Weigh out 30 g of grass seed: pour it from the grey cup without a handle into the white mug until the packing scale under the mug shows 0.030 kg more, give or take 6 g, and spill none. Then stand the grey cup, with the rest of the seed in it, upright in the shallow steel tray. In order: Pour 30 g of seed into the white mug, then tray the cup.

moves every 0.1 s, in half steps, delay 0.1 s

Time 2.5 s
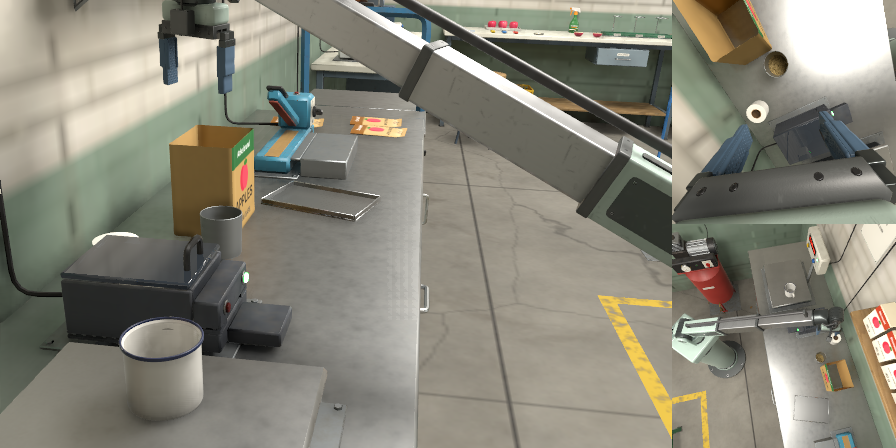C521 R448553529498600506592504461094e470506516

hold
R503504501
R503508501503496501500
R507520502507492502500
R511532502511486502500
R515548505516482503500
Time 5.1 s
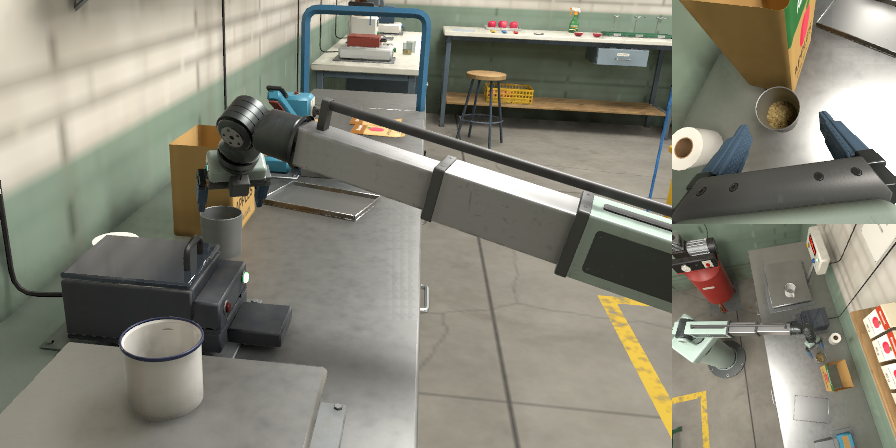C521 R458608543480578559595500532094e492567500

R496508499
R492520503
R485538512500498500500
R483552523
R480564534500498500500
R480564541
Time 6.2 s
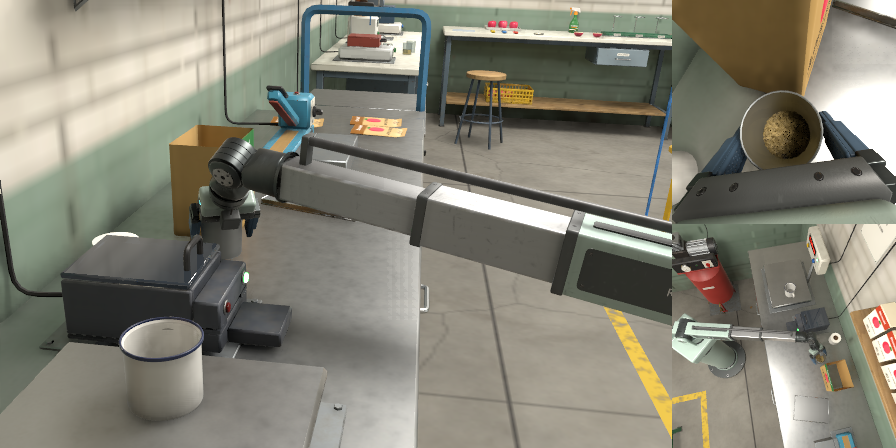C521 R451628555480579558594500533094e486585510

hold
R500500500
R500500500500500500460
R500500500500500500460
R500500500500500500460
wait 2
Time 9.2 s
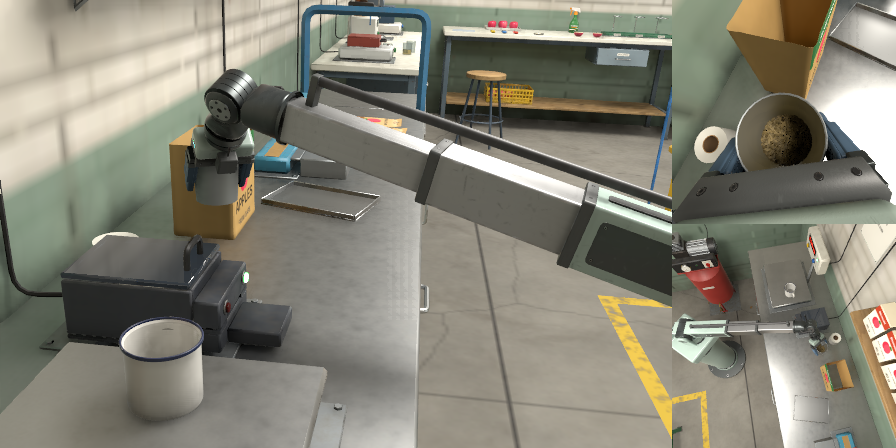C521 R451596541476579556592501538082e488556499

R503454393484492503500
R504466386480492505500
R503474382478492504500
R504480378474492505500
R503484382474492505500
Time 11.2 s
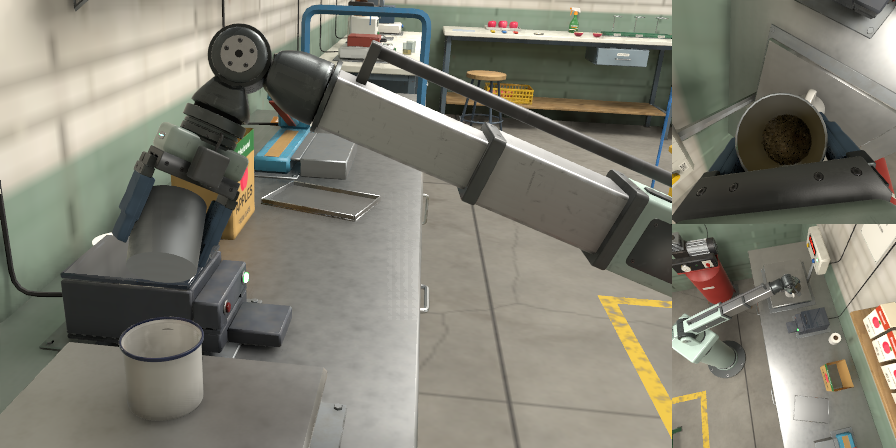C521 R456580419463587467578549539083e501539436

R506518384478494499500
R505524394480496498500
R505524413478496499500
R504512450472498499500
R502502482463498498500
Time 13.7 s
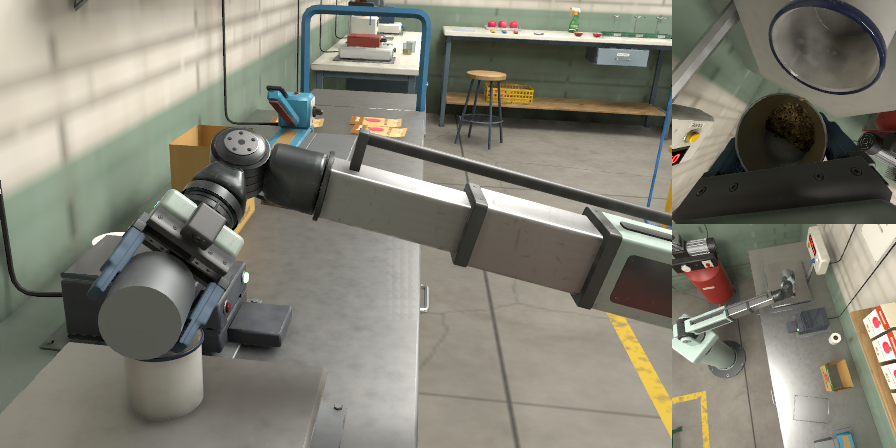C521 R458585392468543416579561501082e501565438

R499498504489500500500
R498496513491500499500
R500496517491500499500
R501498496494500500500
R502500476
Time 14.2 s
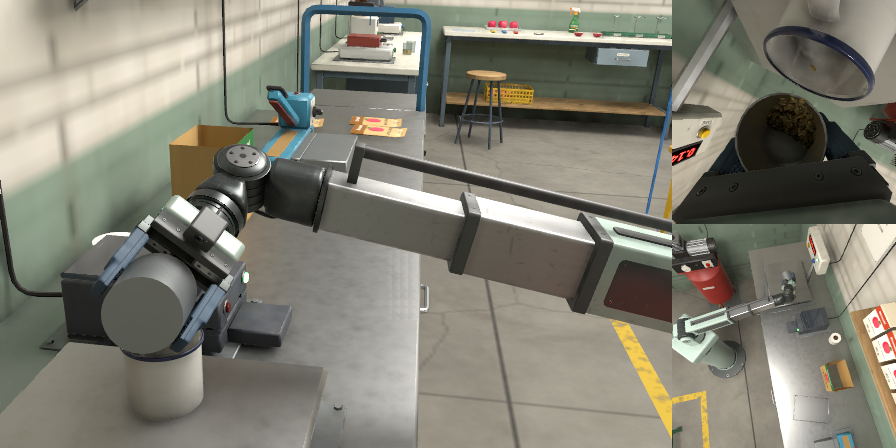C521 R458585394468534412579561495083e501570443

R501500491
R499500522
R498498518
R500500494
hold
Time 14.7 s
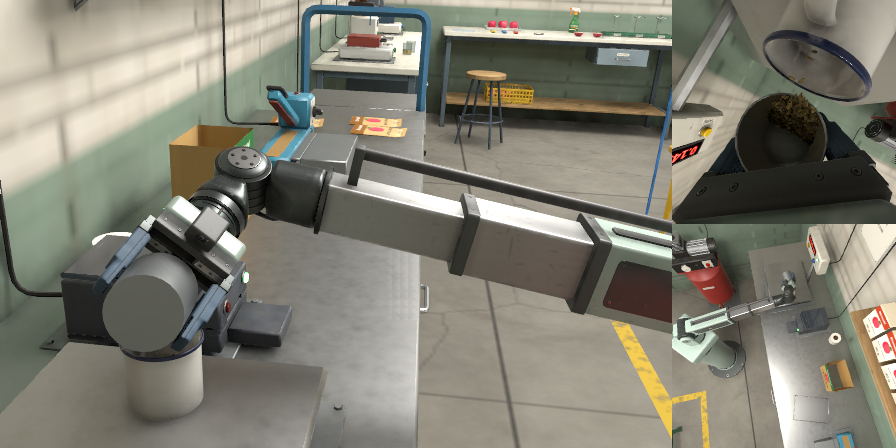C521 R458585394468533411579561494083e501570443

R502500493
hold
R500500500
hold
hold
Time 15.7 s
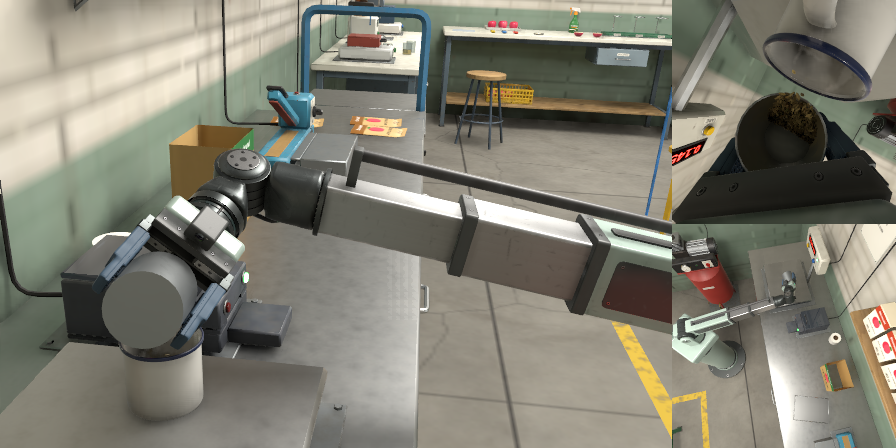C521 R458584395468530410580560492083e500571444

R498500513
R498500524
R499500504
R502500487
hold
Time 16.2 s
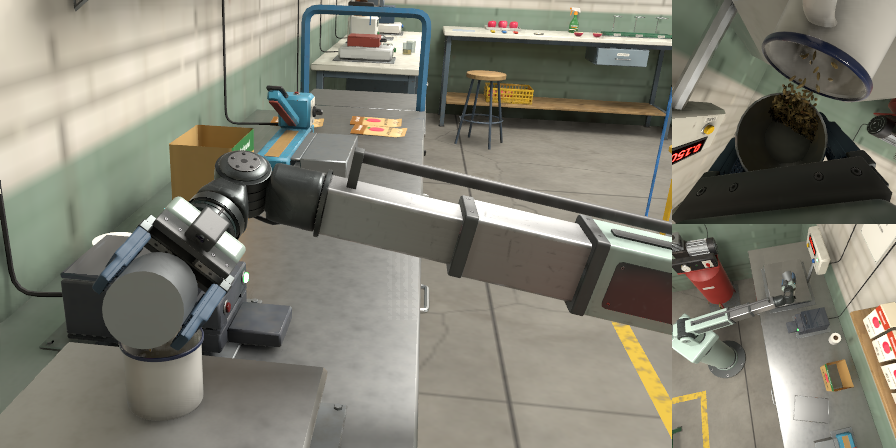C521 R458584394468530410579560492083e501572443

hold
R500498500
hold
hold
hold
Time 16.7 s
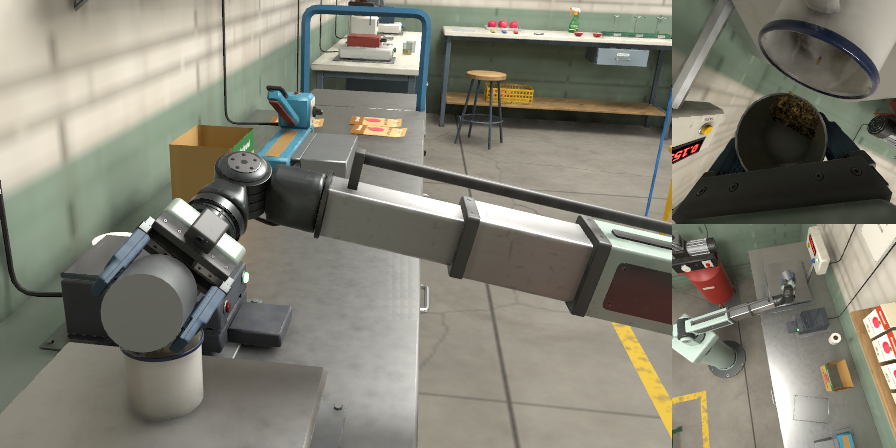C521 R458584393468530410579560492082e501571442

hold
R500500511
R499500515497500499500
R499500496
R501500474
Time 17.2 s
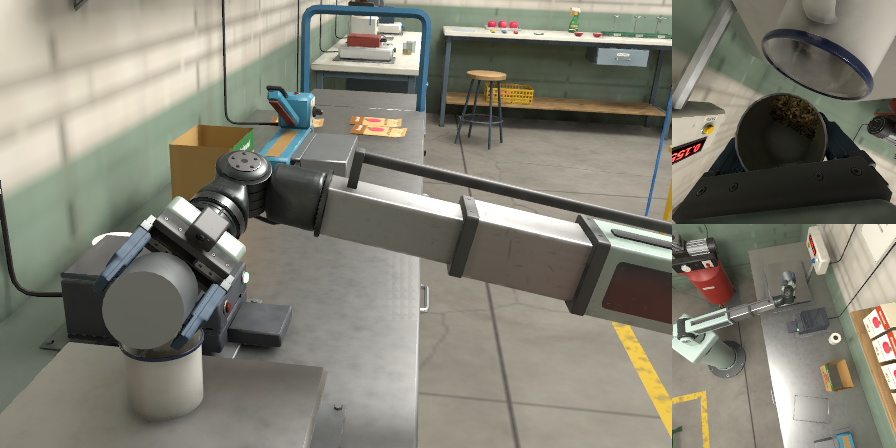C521 R458584395468529410579560491082e501572444

R501498491
R499498522
R498500520
R500500494
R501500485
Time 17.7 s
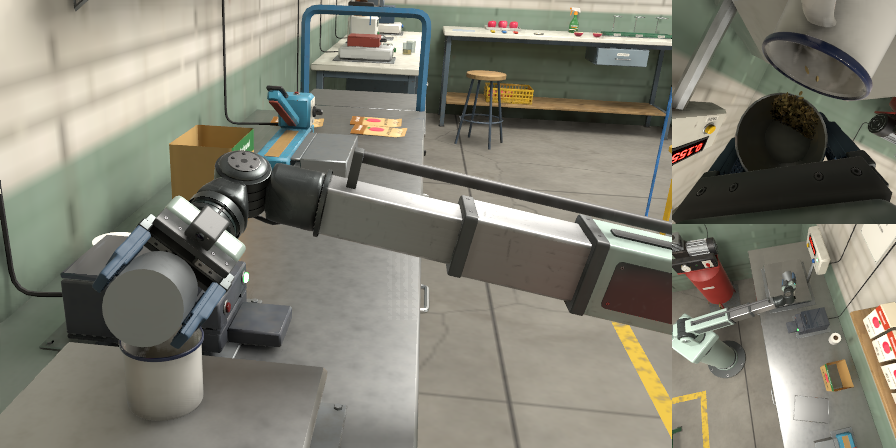C521 R458584395468529410580560491082e501572444

hold
hold
hold
hold
R500500511
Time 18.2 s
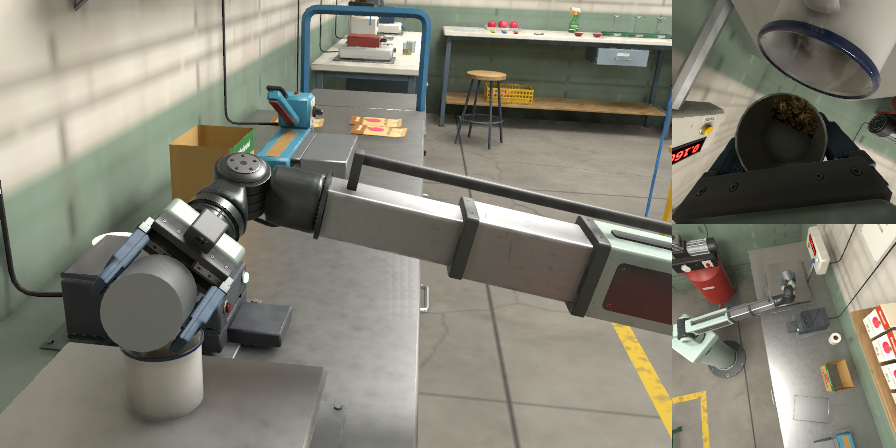C521 R458584393468529410580560491082e501572443

R499498515498500501500
R501498497
R502500476
R501500491
R498500520
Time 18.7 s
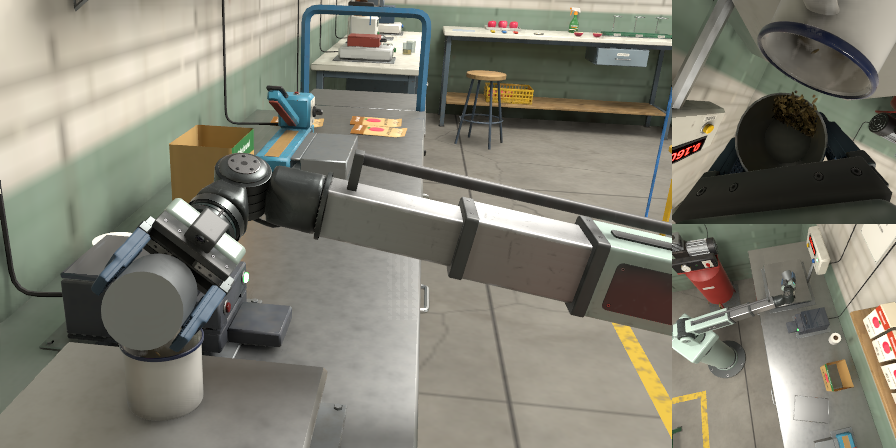C521 R458584392468528410579560491082e501572442

R498500520
R501500496
R502500487
R500498494
hold
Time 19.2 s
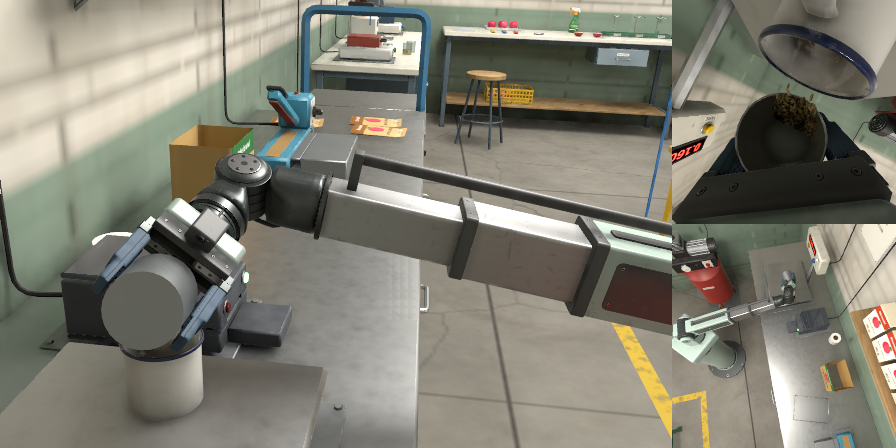C521 R458584393468528410579560491082e501572443

hold
hold
R499500509497500499500
R499500515
R501500496
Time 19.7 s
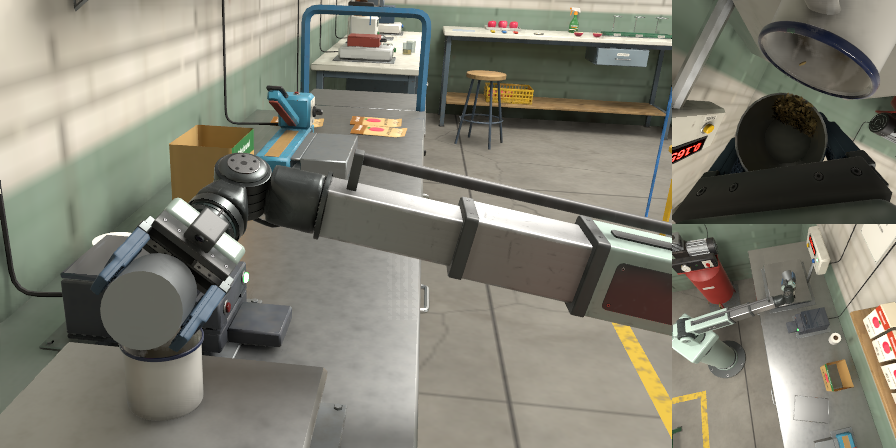C521 R458584394468528409580560490082e501572443

R503500473
R501500491
R498500524
R498498520
R500500494
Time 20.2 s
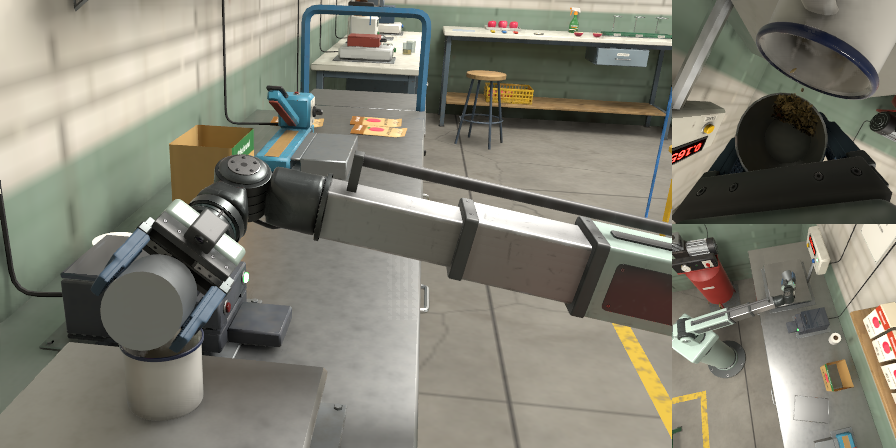C521 R458584394468527409580559490082e501572444

R501500485
hold
hold
hold
hold
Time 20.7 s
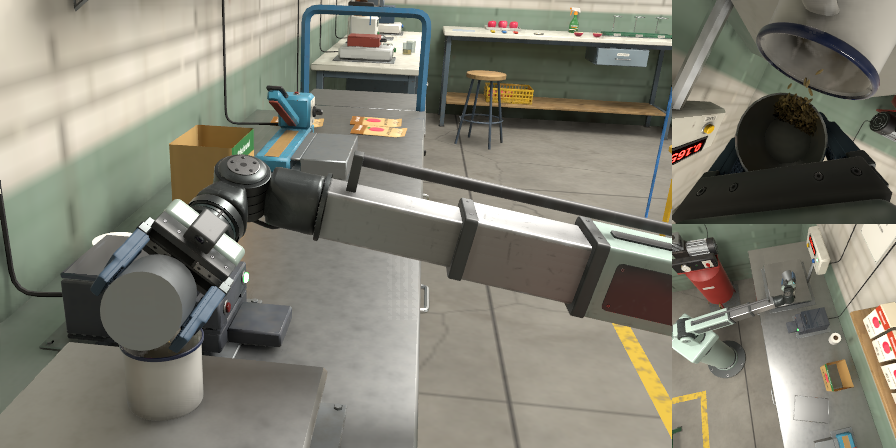C521 R458584393468527409580559490082e501572443

R500498511
R499498515498500501500
R501498496
R502500476
R501500491
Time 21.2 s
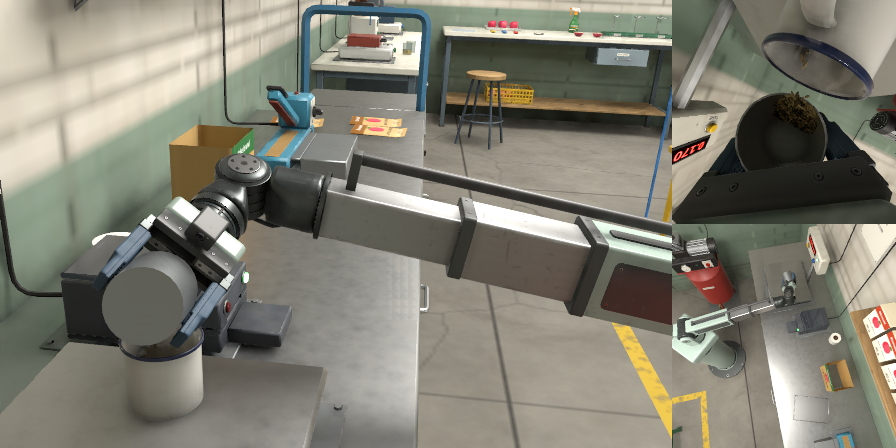C521 R458584394468527409580560489082e501573444

R499500522
R498500520
R501500496
R501500485
hold
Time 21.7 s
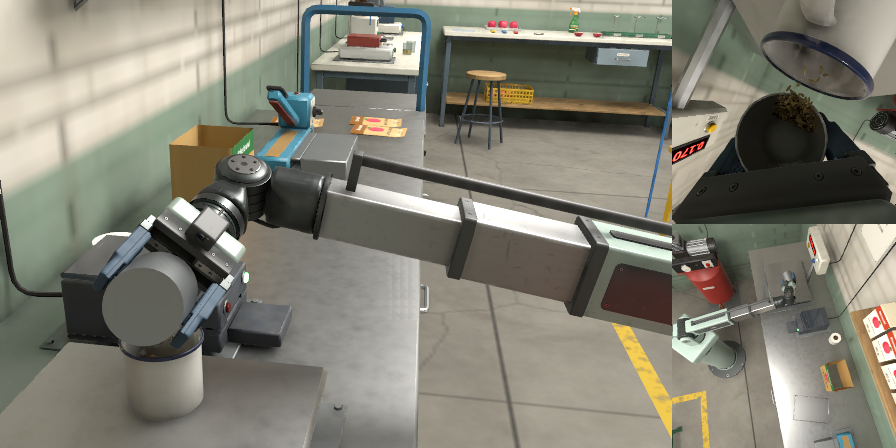C521 R458584394468527409580560489082e501573444

hold
hold
hold
R500502500503500501500
R499504498508500499500
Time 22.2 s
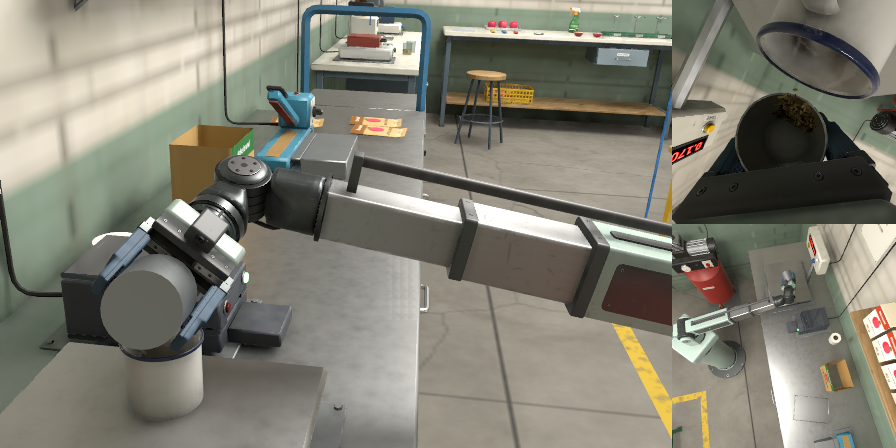C521 R458584393468527409580560489082e501573443

R501506496515500501500
R502508493522500501500
R502510493526500501500
R500512494526500501500
R501510496520500502500
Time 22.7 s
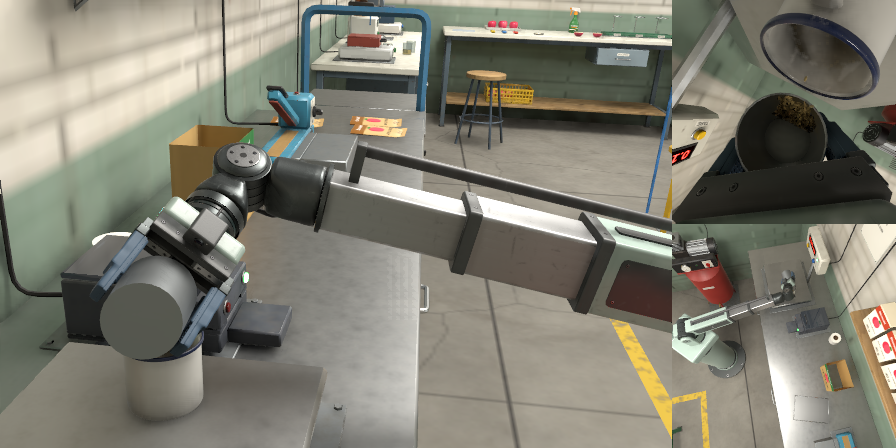C521 R458586392468539414579561498082e501568440

R501506496511500500500
R499502498504500501500
hold
hold
hold
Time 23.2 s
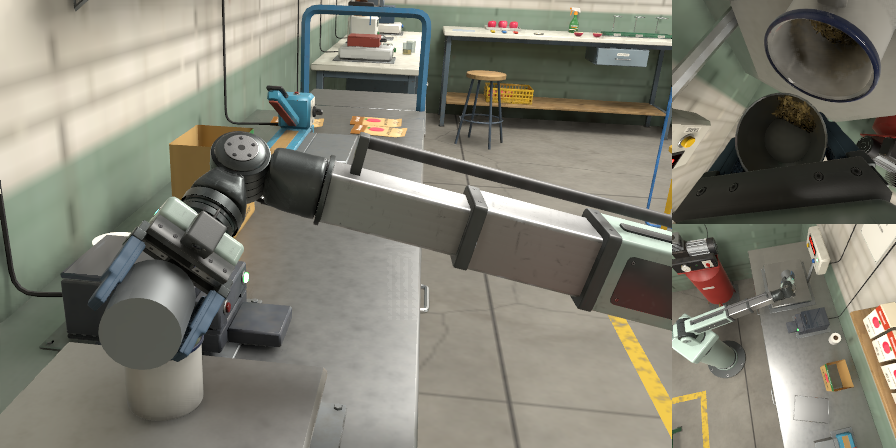C521 R458587391467547418579562504082e501565437

hold
hold
R502500499504500501500
R501500497509500501500
R501498496515500501500
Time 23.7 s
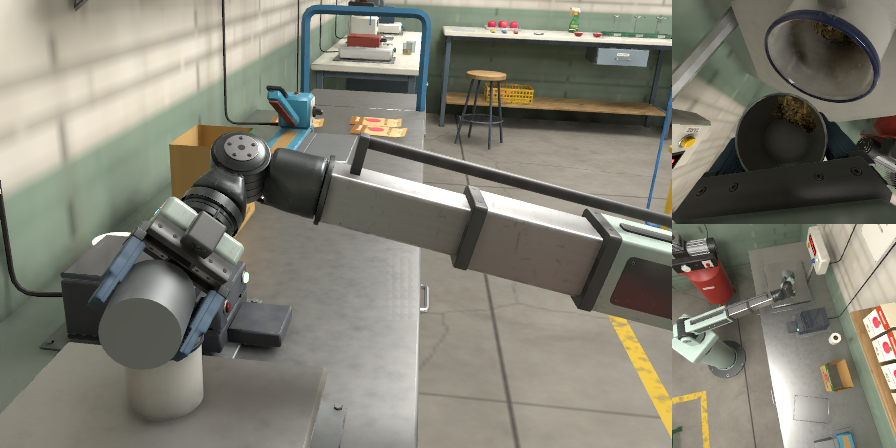C521 R458587391467548419579562505082e501565437

R499498496522500501500
R501494496530500502500
R500492494537500502500
R501492496539500503500
R500490500539500503500
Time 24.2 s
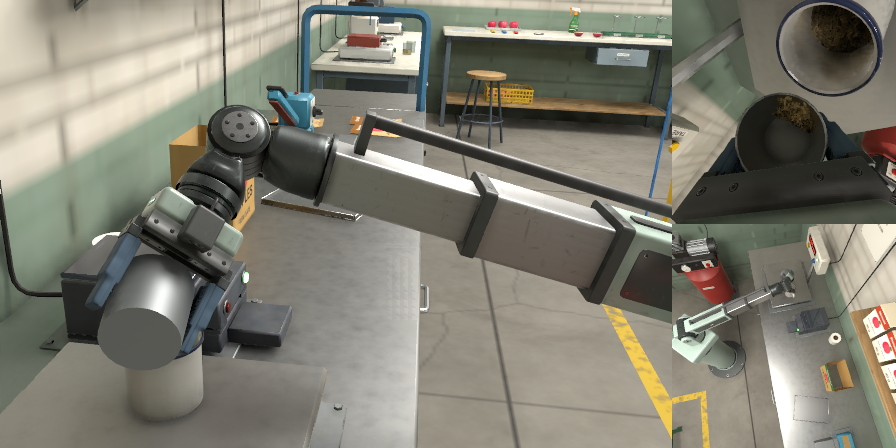C521 R458586390467564431578560518082e501556429

R503486509537500504500
R504482528533500503500
R510480564526502501500
R514478595520502502500
R519480614520502502500
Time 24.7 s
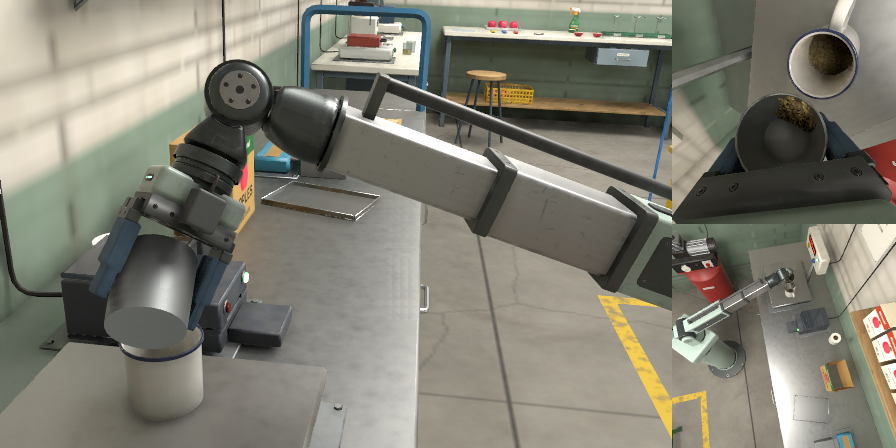C521 R459583396465581453577554535082e503544423

R519486619523504500500
R519490620526504501500
R519494620526504501500
R517498621528504501500
R517498619530504500500
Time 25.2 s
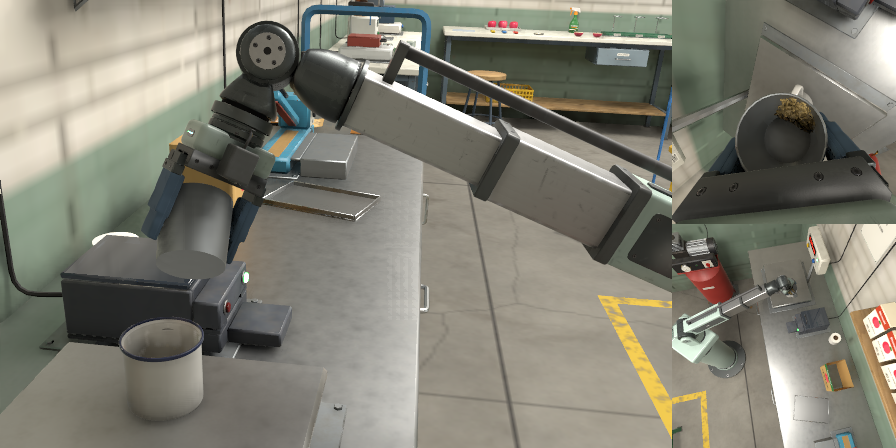C521 R464579426463588472577547544082e509537441

R519498620532504501500
R519500620532504501500
R519502620532504501500
R517502621532506499500
R518500623534506499500
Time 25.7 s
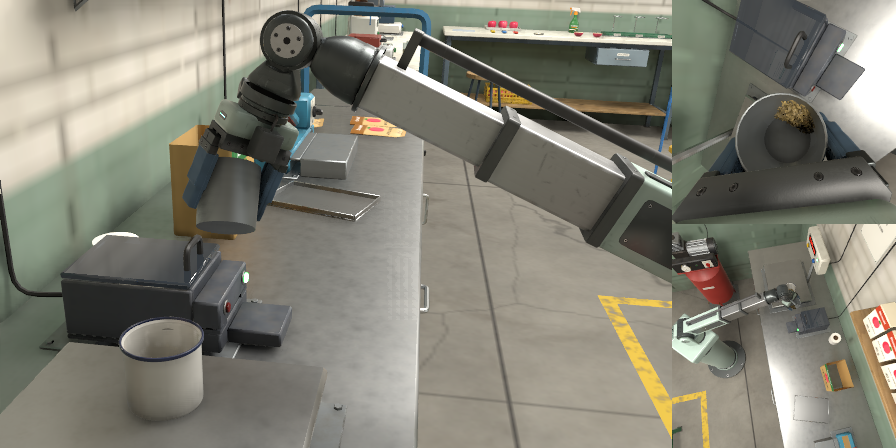C521 R469579457462592498578534552082e514535455

R517502621534506499500
R520502622532506499500
R520502622532506499500
R520502622532504499500
R519502620530504500500
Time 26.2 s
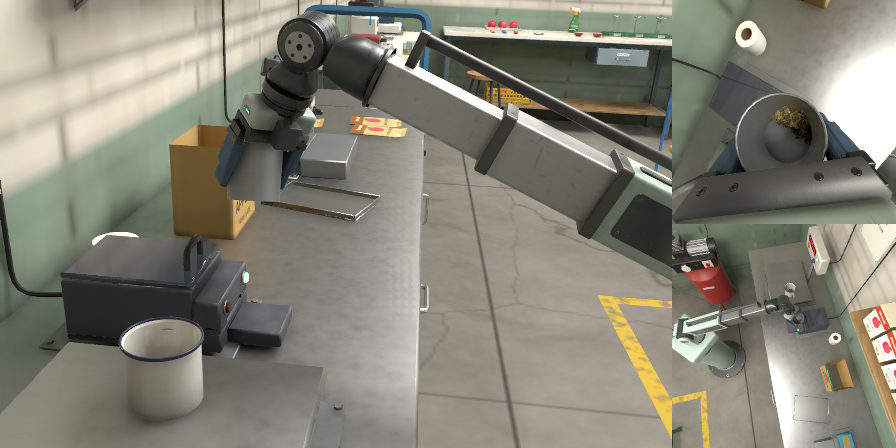C521 R474579489463589525581518555082e518537468

R519502620527506499500
R518502617525506498500
R519504619521506499500
R519506620519506500500
R520506616515506499500
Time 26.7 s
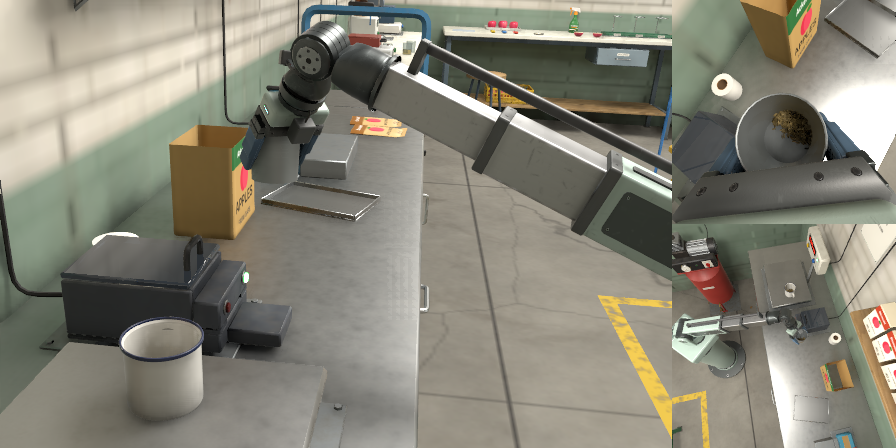C521 R479580520466582546584504554082e521542484

R519506614508506499500
R519508614
R518510612500504500500
R518510612502506499500
R519510614502506499500
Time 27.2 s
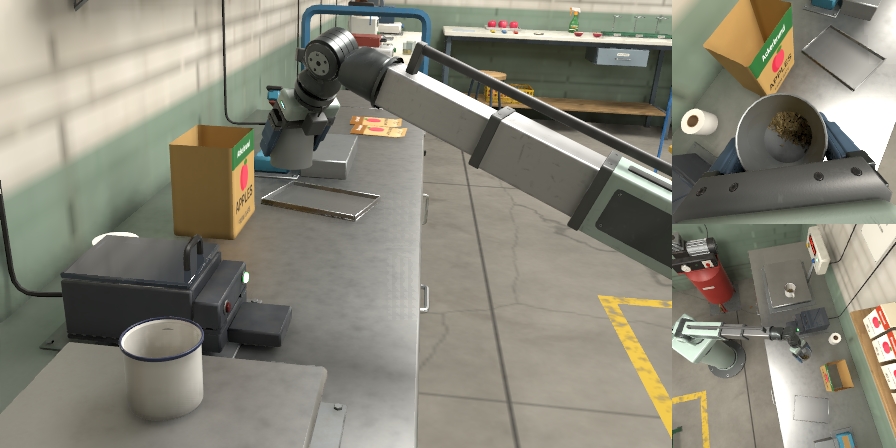C521 R485582549469579553586500551082e523545507

R520510612500506500500
R522512615
R519516614500504500500
R519518614500506500500
R520518610
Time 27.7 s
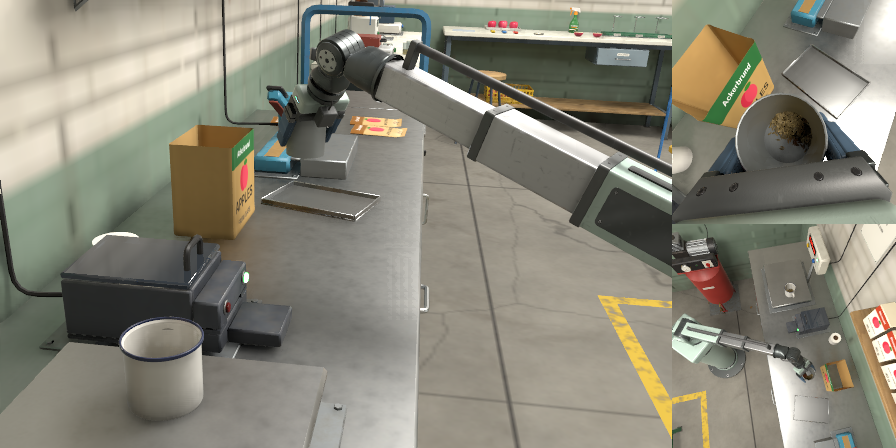C521 R490585579471579554588500547082e525547533

R520522610502504499500
R520530612502504499500
R517534609500504500500
R520542603500504500500
R517552602
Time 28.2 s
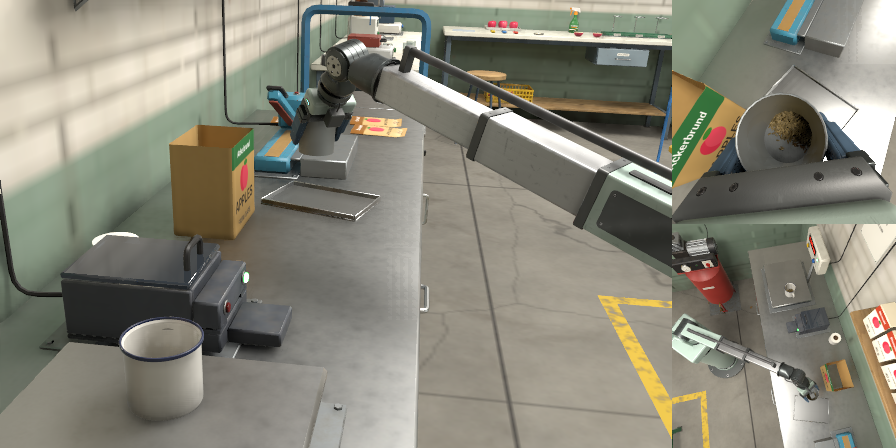C521 R495592607473579556590500544082e528553558

R517562590500504500500
R513572580
R511574560
R506568540
R505548521
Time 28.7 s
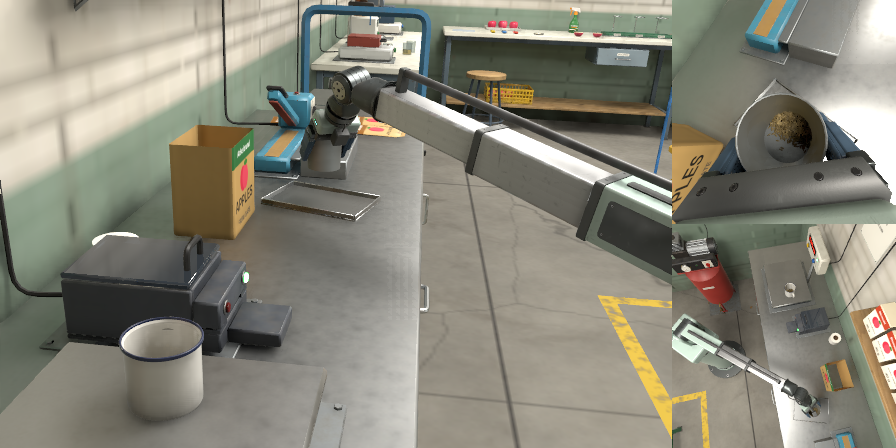C521 R499609629474579556591500541082e530567578

R504534511
R501514502
hold
hold
hold
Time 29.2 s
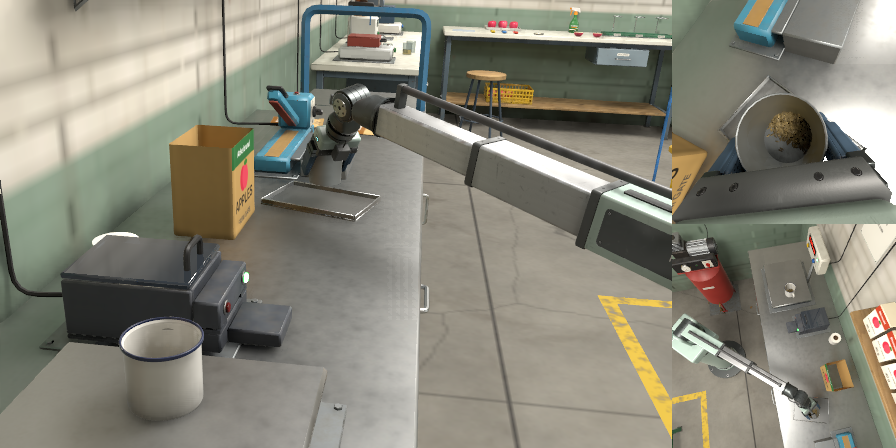C521 R499616632475579556591500541082e530574581

hold
hold
R500510500
R500522500
R500536500
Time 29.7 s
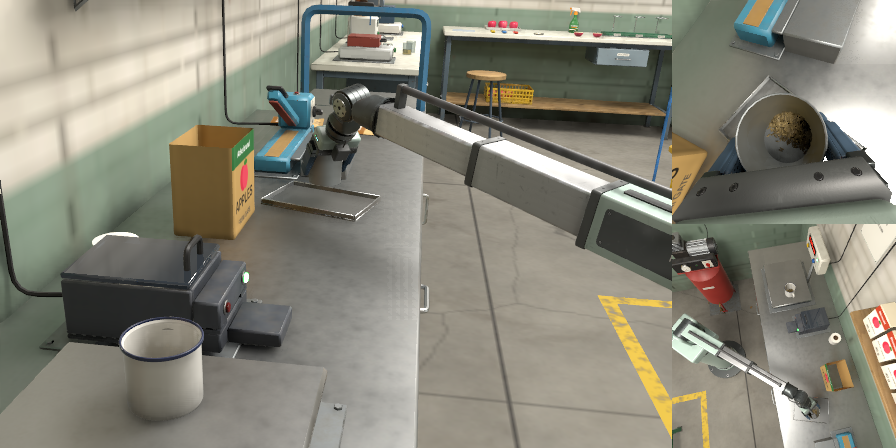C521 R499617632475579556591500541082e530574581

R500544500
R500540500
R500530500
R500524500
R500518500
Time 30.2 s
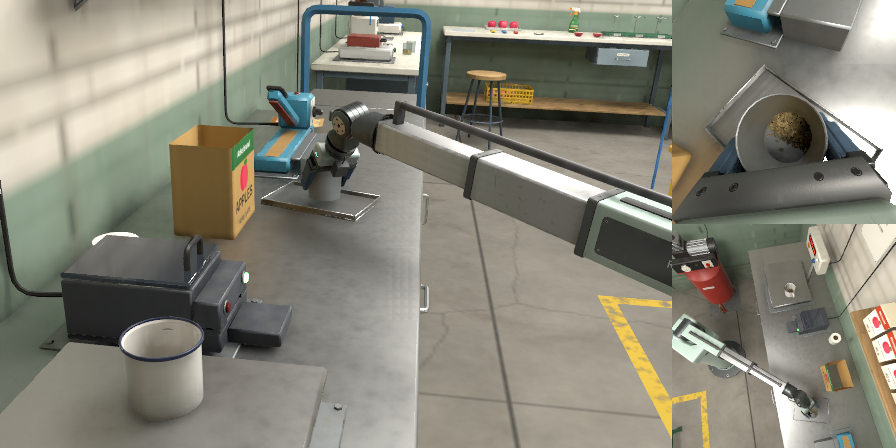C521 R499626632474579556591500541082e530583581

R500510500
hold
hold
R500500500501500502512
hold
hold
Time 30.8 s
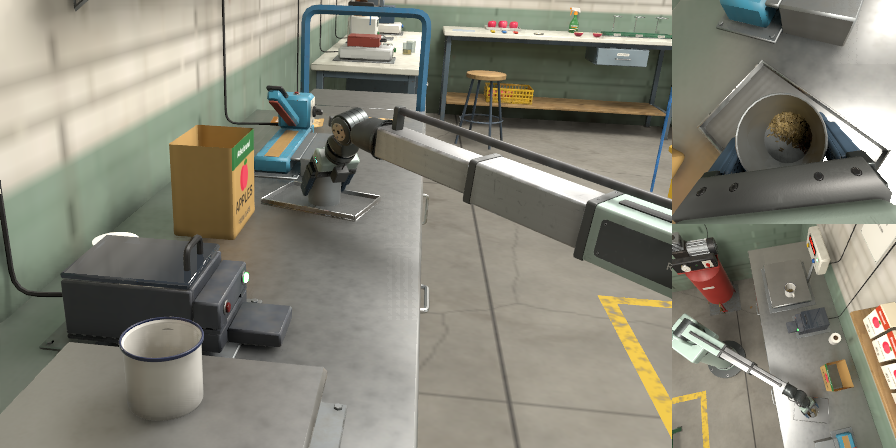C521 R499628632474579556591500541082e530585581

hold
hold
hold
R501496497
R504490492
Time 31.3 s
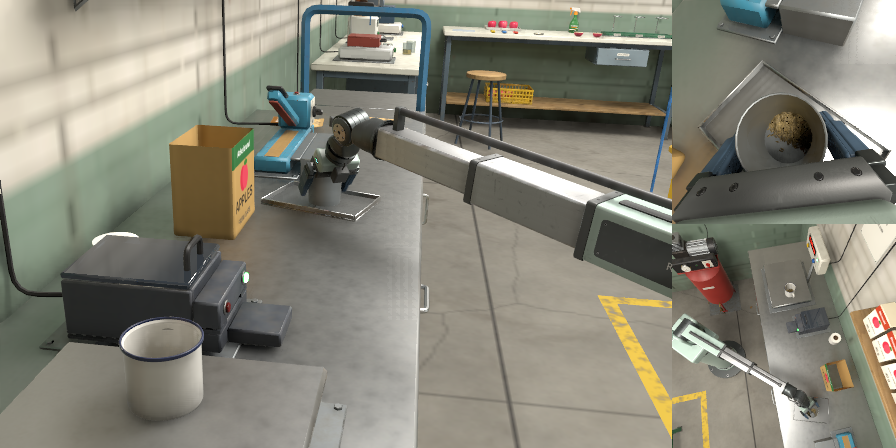C521 R499628632474578556591500541094e531585581

R509476482
R512458474
R515438465
R518422460
R519406457
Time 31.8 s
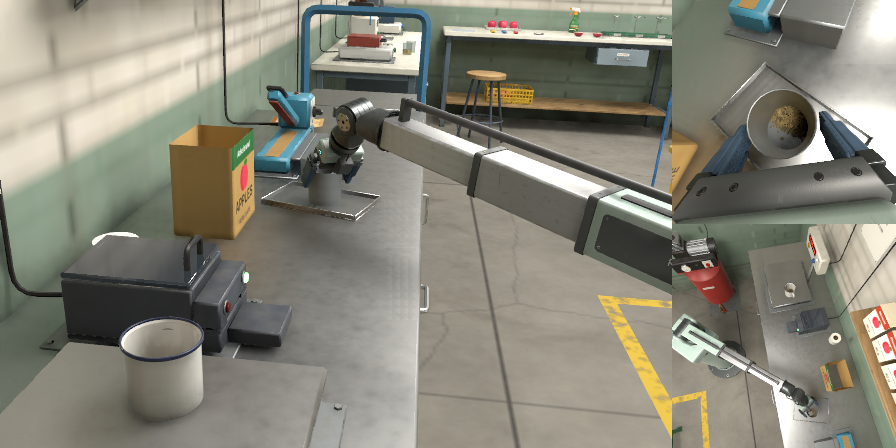C521 R501620627474578556591500541094e533578576

R518404462
R517410469
R513422476
R507442485
R504462488
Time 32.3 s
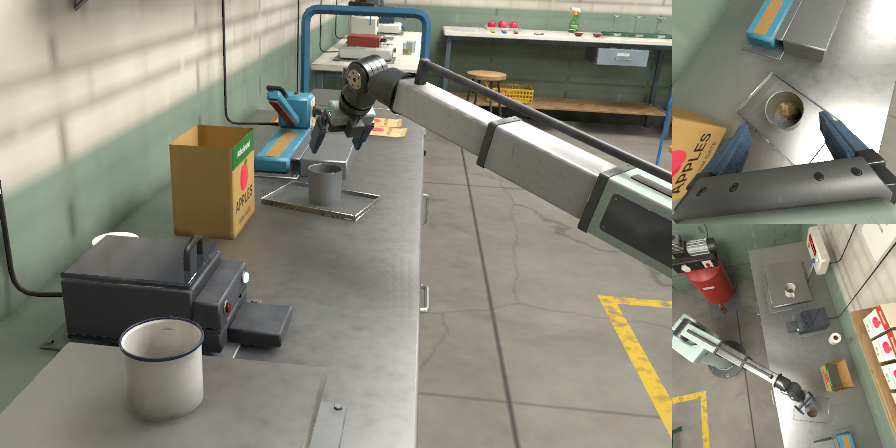C521 R506597618474578556591500541094e537558568

R502478495
hold
hold
hold
hold
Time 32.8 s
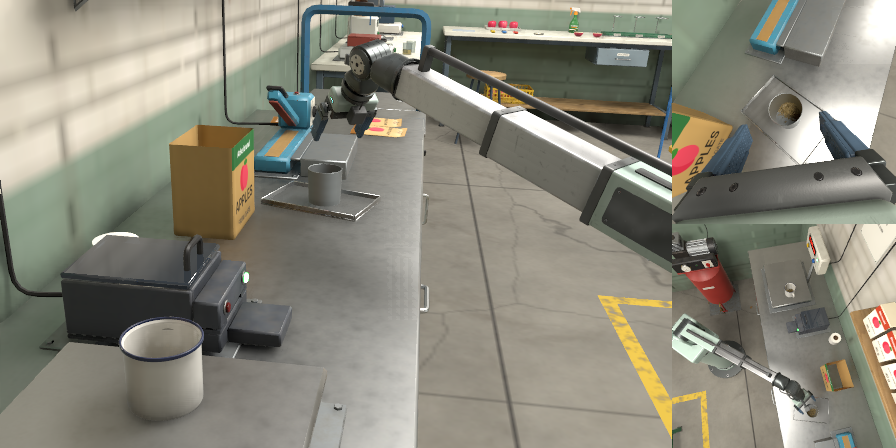C521 R506592616474578556591500541094e538553566

hold
hold
hold
hold
hold
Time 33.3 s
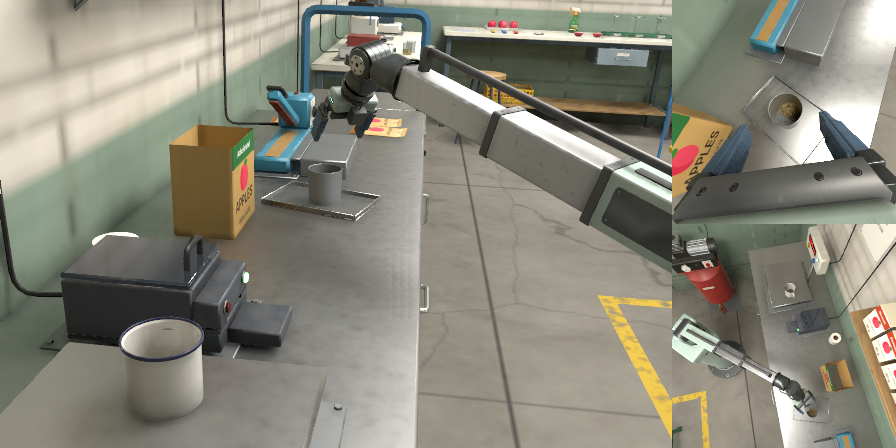C521 R506592616474578556591500541094e538553566

hold
hold
hold
hold
hold
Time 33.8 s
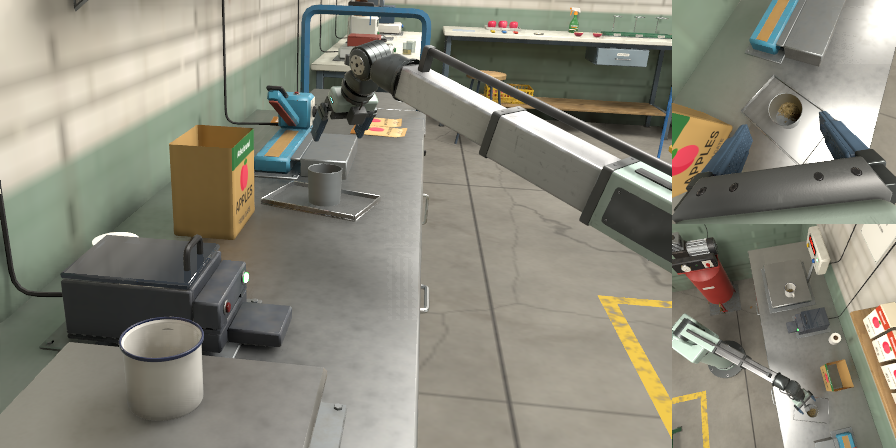C521 R506592617474578556591500541094e538553566

hold
hold
hold
hold
hold
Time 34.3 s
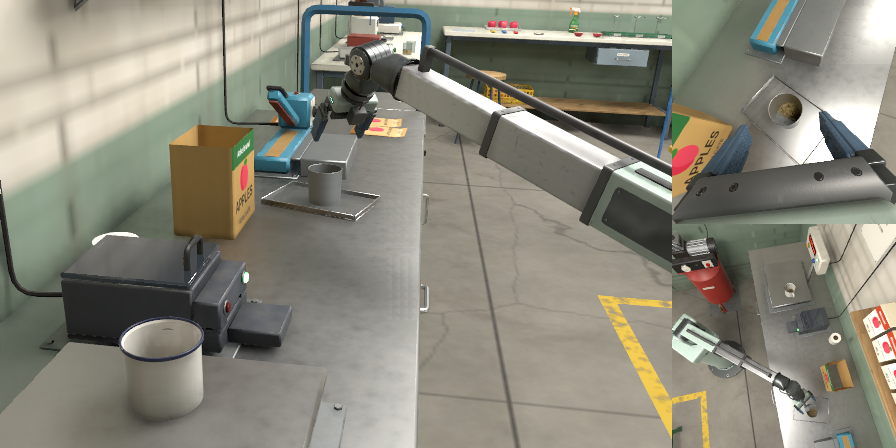C521 R506592617474578556591500541094e538553566

done
